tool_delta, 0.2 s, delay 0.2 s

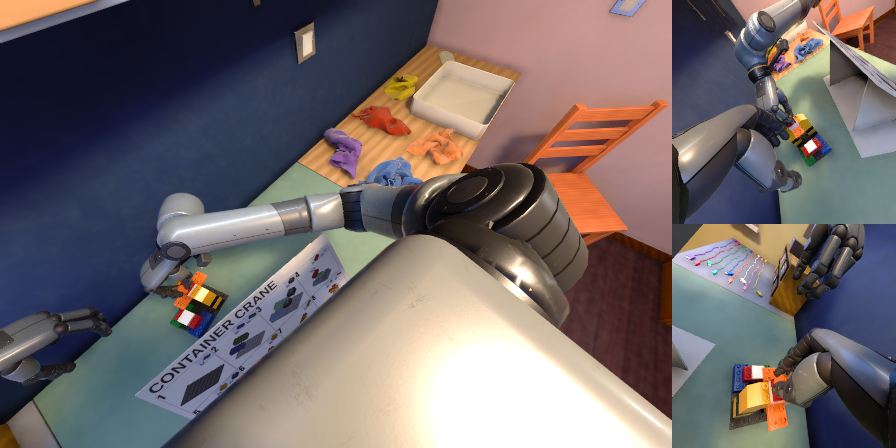R -374 581 162, -1 100 -8, -82 -5 -57, 6, tips 16 33 123, 24 55 125, 6 56 124, -14 43 56. L -455 488 30, 3 100 0, -44 1 -90, 50, tips 17 -13 124, 27 -80 124, 6 -80 125, -13 -40 67. Base. Camera 737, 0 86 51, 100 0 0

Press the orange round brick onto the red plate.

R497499500500500500494t502517495i499488495m500495498r500500500 L500500500500500500501t500500499i500500500m500500500r500500500 B500500500
